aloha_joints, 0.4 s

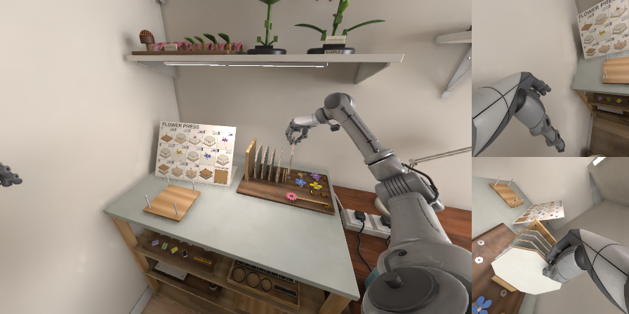R joints 31 71 8 85 89 -81 -42, 644 -598 229, 29 -7 -95, 70 70 16, 2, tips 17 41 134, 26 58 135, 7 59 135, -11 47 60. L joints 95 85 -73 104 -94 72 -137, 602 298 305, 0 0 -100, -100 0 0, 104, tips 9 10 133, 25 -112 135, 6 -113 135, -11 -113 131. Torso joints 685. Base. Head -27 30. Camera 136 -41 558, 77 -39 -51, -45 -89 0
[1.658, 1.485, -1.268, 1.810, -1.633, 1.257, -2.392, 1.00, 0.009, 0.010, 0.133, 0.025, -0.112, 0.135, 0.006, -0.113, 0.135, -0.011, -0.113, 0.131, 0.539, 1.234, 0.138, 1.488, 1.550, -1.407, -0.739, 0.02, 0.017, 0.041, 0.134, 0.026, 0.058, 0.135, 0.007, 0.059, 0.135, -0.011, 0.047, 0.060, 0.685, 0.000, 0.000, 0.000, -0.467, 0.528]

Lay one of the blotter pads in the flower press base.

[1.657, 1.485, -1.268, 1.809, -1.633, 1.256, -2.393, 1.00, 0.009, 0.010, 0.133, 0.025, -0.112, 0.135, 0.006, -0.113, 0.135, -0.011, -0.113, 0.131, 0.544, 1.243, 0.145, 1.483, 1.559, -1.418, -0.739, 0.00, 0.018, 0.056, 0.129, 0.024, 0.052, 0.133, 0.007, 0.053, 0.133, -0.011, 0.047, 0.060, 0.685, 0.000, 0.000, 0.000, -0.467, 0.528]
